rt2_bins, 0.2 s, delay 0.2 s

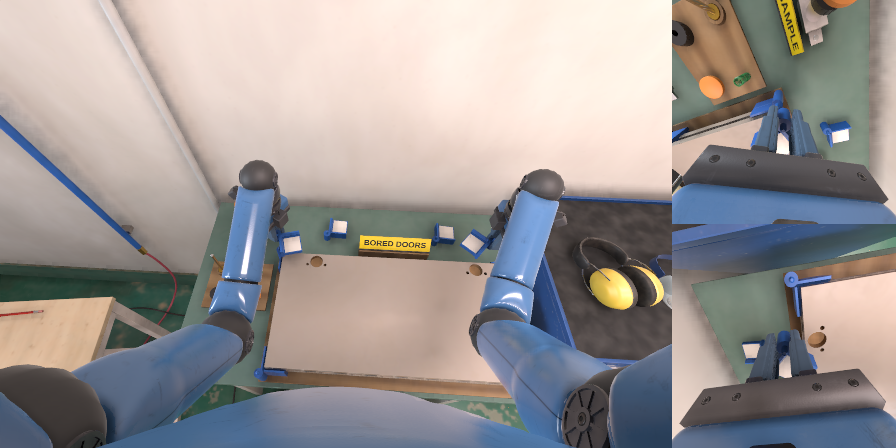R 514 -424 977, 0 0 -100, -100 3 0, 20. L 540 162 977, 0 0 -100, 83 -55 0, 20. Base. Head 0 57. Camera 100 0 1703, 54 0 -84, 0 -100 0

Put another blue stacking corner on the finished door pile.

0 121 108 127 128 128 181 215 125 129 123 128 130 110 215 128 128 128 128 128
